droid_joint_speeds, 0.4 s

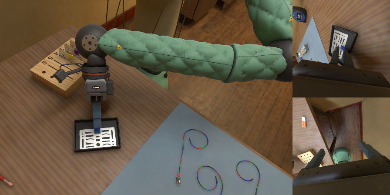R joints 64 32 -50 97 68 -116 52, 822 -169 238, 0 0 -100, 0 -100 0, 110. L joints 50 55 -69 116 24 -98 13, 734 359 28, 44 48 -76, -52 -56 -65, 14. Torso joints 738. Camera 953 579 581, -55 -25 -80, -60 79 16

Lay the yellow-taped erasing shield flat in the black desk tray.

[0.00, 0.00, 0.00, 0.00, 0.00, 0.00, 0.00, 0.00, 0.06, -0.02, 0.03, 0.12, 0.17, -0.11, -0.08, 0.87, 0.000]
